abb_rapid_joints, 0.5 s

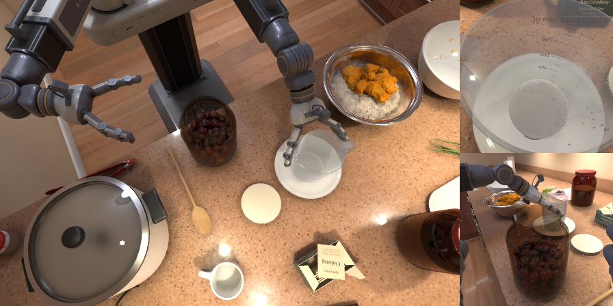R joints 38 92 55 80 -99 0, 542 -249 258, 47 86 -18, 88 -48 1, 126, tips 0 -75 146, 12 74 147, -12 74 147. L joints -3 88 157 2 -39 88, 810 119 105, 75 -6 -65, -8 -100 0, 126, tips 0 86 139, 12 -84 140, -12 -85 140. Torso joints 689. Camera 907 -176 749, -30 13 -94, 49 87 -3
T_ROB_R: MoveAbsJ [37.6,91.6,54.9,79.8,-99.1,-0.4], vmax, fine, tool0;
T_ROB_R: g_MoveTo 126.1;
T_ROB_R: Set_thumb [0.0,-74.9,145.6];
T_ROB_R: Set_index [11.5,73.7,146.7];
T_ROB_R: Set_middle [-11.5,73.7,146.7];
T_ROB_L: MoveAbsJ [-3.5,87.7,156.6,1.7,-38.6,87.9], vmax, fine, tool0;
T_ROB_L: g_MoveTo 126.1;
T_ROB_L: Set_thumb [0.0,86.2,138.8];
T_ROB_L: Set_index [11.5,-84.4,140.2];
T_ROB_L: Set_middle [-11.5,-85.0,139.9];
Set_torso [689.3];

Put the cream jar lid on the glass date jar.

T_ROB_R: Set_index [11.5,73.6,146.8];
T_ROB_R: Set_middle [-11.5,73.6,146.8];
T_ROB_L: MoveAbsJ [-5.8,92.5,111.5,-1.6,-43.4,92.3], vmax, fine, tool0;
T_ROB_L: Set_thumb [0.0,86.1,138.9];
T_ROB_L: Set_index [11.5,-84.2,140.7];
T_ROB_L: Set_middle [-11.5,-84.5,140.5];
